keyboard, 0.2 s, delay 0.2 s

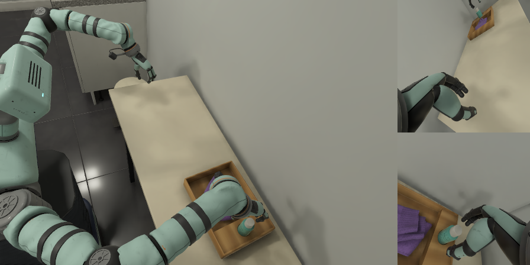R 241 730 286, 1 100 0, 100 -1 6, 58, tips 13 4 105, 18 74 105, 3 74 106. L -126 768 878, 1 100 0, -95 1 31, 32, tips 12 -17 104, 18 -61 105, 3 -62 105. Base. Camera 1690, 11 78 62, 99 -14 0

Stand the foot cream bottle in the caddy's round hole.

R> a37 r17 w8
